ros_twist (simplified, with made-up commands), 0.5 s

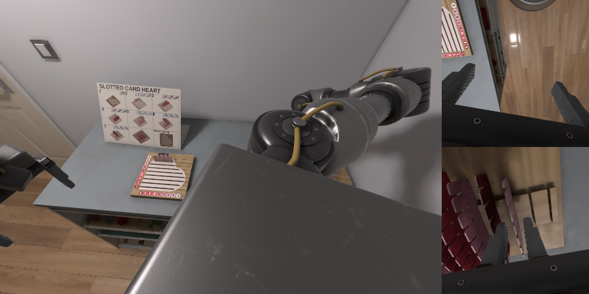R 37 -658 72, 0 0 -100, -33 94 1, 24. L 454 -57 394, 0 0 -100, 0 100 0, 110. Base. Head -66 49. Camera 82 -72 731, 27 -60 -75, -91 -41 0

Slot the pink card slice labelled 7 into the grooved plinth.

right_twist: {linear: {x: 0.000, y: -0.001, z: -0.001}, angular: {x: 0.00, y: 0.00, z: 0.00}}
right_gripper: {position: 0.000}
left_twist: {linear: {x: 0.000, y: 0.000, z: 0.000}, angular: {x: 0.00, y: 0.00, z: 0.00}}
left_gripper: {position: 0.110}
cmd_vel: {linear: {x: 0.000, y: 0.000}, angular: {z: 0.000}}
head: {pan: 0.00, tilt: 0.00}
